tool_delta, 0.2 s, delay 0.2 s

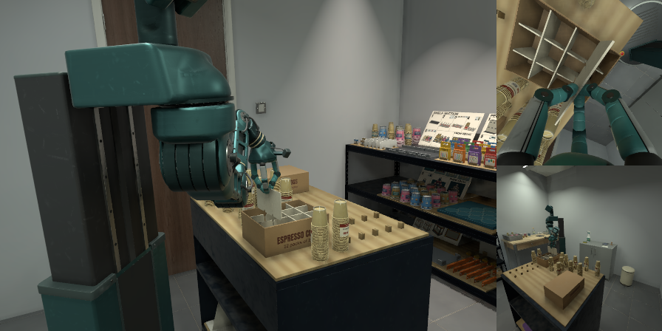R 44 330 1117, 8 100 -1, -91 7 -42, 0, tips 0 -11 153, 6 4 152, -6 4 152. Base. Camera 534, -1 22 98, 100 5 0

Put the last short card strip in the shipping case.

R497502511501500500499t500515492i484490489m513492491 B500500500
